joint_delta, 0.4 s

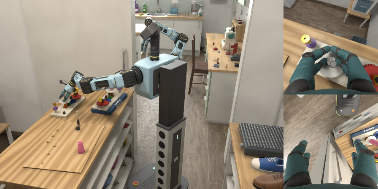R joints 138 67 -103 102 -65 116 129, 392 -331 396, 0 0 -100, 0 100 0, 112, tips 19 -66 131, 19 66 131, -19 66 131, -19 -66 131. L joints 74 38 -81 66 -139 76 -6, 666 370 104, 40 46 -79, 76 -65 0, 0, tips 19 6 131, 19 -7 131, -19 -17 131, -19 20 131. Torso joints 754. Base. Camera -975 1264 979, 61 -67 -43, -74 -67 -1

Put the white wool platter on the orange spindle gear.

R500499500499500500500500 L498500499498500494496504t500508501i500493501m500497500r500502500 B500500500
